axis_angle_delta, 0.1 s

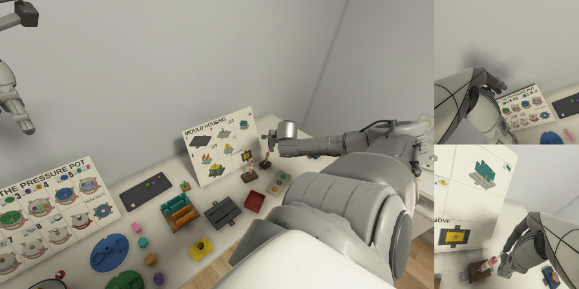R 344 -807 141, 3 -4 -100, 55 -83 5, 0, tips 18 41 122, 20 62 124, 7 48 68, -12 46 61. L 595 -83 604, 0 0 -100, -100 0 0, 104, tips 9 10 133, 25 -112 135, 6 -113 135, -11 -113 131. Base. Camera 107 -70 803, 47 -59 -66, -78 -62 0

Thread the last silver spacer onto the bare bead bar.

right position: 0.0 0.1 -0.8; thumb: 0.1 0.9 -0.4; index: 0.1 -1.0 -0.5; middle: 0.0 0.0 0.1; ring: 0.0 0.0 0.0
left position: 0.0 0.0 0.0
base: 0.0 0.0 0.0
